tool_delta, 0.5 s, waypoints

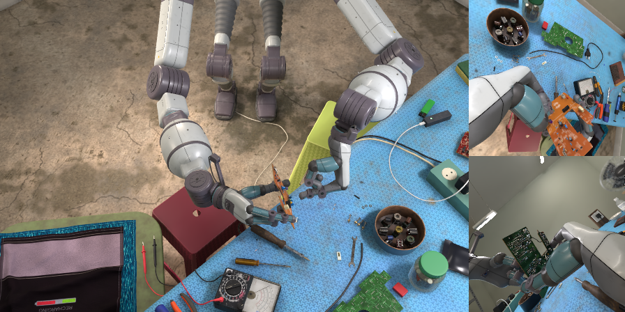R 136 1264 707, 100 1 1, 1 -44 -90, 69, tips 47 -9 152, 21 112 156, 8 49 133. L 185 1251 743, -82 47 -31, -57 -74 36, 0, tips 33 -54 105, 25 -63 155, 8 -54 94. Camera 1397, 0 83 56, 100 0 0

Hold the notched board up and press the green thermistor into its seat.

R500500500500500500489t485519502i503477501m499505508 L500500500t497500496i500503499m500500500
